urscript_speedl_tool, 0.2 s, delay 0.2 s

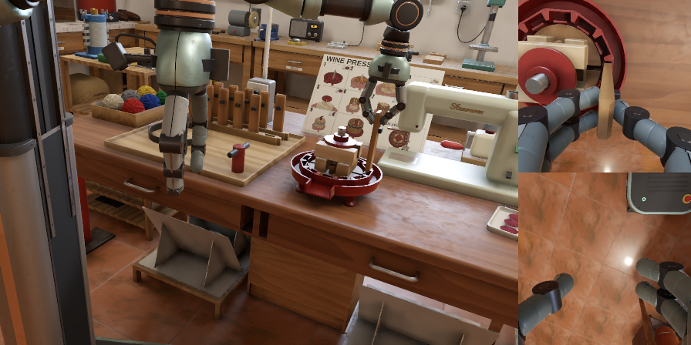R -72 191 425, -1 100 -9, 1 9 100, 54, tips 0 -36 145, 12 35 146, -12 35 146. L 303 259 950, -2 100 1, 90 3 -43, 6, tips 0 13 144, 12 -10 146, -12 -11 146. Base. Camera 470, 3 41 91, 100 -8 0

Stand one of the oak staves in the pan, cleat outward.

speedl(in_tool([0.000, 0.000, 0.000, 0.00, 0.00, 0.00]), a=5) # right
rq_move(144) # right
set_thumb([0.000, 0.000, 0.000]) # right
set_index([0.000, 0.000, 0.000]) # right
set_middle([0.000, 0.000, 0.000]) # right
speedl(in_tool([-0.003, 0.001, 0.027, 0.00, 0.00, 0.00]), a=5) # left
rq_move(255) # left
set_thumb([0.000, 0.000, 0.000]) # left
set_index([0.000, 0.000, 0.000]) # left
set_middle([0.000, 0.000, 0.000]) # left
set_base([0.000, 0.000, 0.00])
